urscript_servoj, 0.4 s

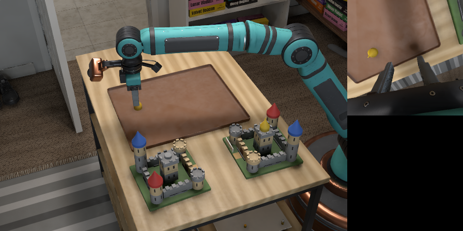R joints 11 29 60 0 92 -1, 921 -166 152, 0 1 -100, 17 99 0, 48. Camera 1100 1084 1165, -18 -73 -66, -96 27 -4
servoj([0.1922, 0.5012, 1.0393, 0.0050, 1.5994, -0.0203])
rq_move(145)

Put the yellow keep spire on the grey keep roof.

servoj([0.3137, 0.5098, 1.1167, 0.0007, 1.5123, -0.1417])
